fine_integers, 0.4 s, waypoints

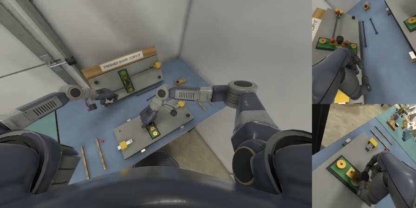R 317 40 76, 0 0 -100, -66 76 0, 11, tips 16 29 107, 18 64 108, 7 44 63, -10 41 57, -22 41 51. L 441 281 109, 0 0 -100, -71 71 0, 8, tips 17 -31 106, 18 -64 108, 6 -43 74, -10 -40 66, -22 -39 59. Base. Head 0 60. Camera 100 2 692, 50 0 -87, 0 -100 0
31699,3992,7598,-10979,29390,-14,1054,1576,2855,10674,1752,6393,10807,668,4426,6301,-1006,4124,5664,-2151,4091,5147,44117,28142,10877,12017,-29006,-24,770,1710,-3073,10623,1779,-6381,10774,611,-4304,7388,-981,-4022,6632,-2151,-3880,5942,0,0,0,8,10488

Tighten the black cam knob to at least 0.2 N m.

31592,3609,7441,-680,31420,-58,0,1881,4255,10007,2071,4855,10024,669,4448,6278,-1006,4324,5564,-2119,4109,5119,44142,28161,10857,12017,-29005,-29,747,1710,-3059,10573,1772,-6393,10778,607,-4314,7391,-984,-4031,6575,-2132,-3875,5943,1,-11,-3,21,10468
